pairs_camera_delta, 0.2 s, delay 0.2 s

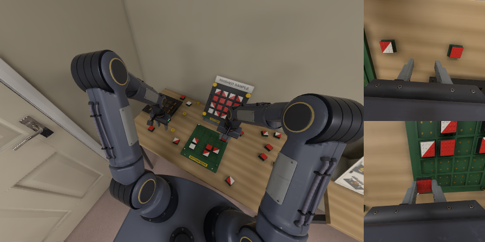R 244 101 738, 1 60 80, -88 -38 29, 31. L -119 35 786, 0 60 80, -87 -39 30, 46. Base. Camera 1546, 0 -60 -80

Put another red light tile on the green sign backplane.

R: position x=-62 y=+4 z=+14 rotation rx=-0.1 ry=+0.6 rz=+0.8 grip=-3 | L: position x=-76 y=-16 z=+23 rotation rx=+0.4 ry=+0.4 rz=+0.4 | base forward=+0 left=+0 turn_left=+0.0
